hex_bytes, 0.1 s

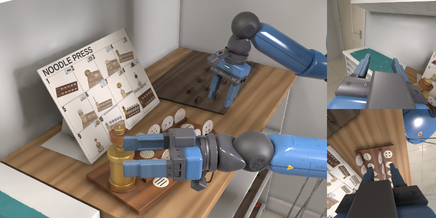R 177 513 954, -20 98 1, 74 16 -66, 48. L -54 401 525, -100 0 -7, -7 1 100, 63. Base. Camera 670, 1 50 86, 100 -1 0

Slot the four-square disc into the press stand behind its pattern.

82482180583B7BE80370F800800800800800800532800800800
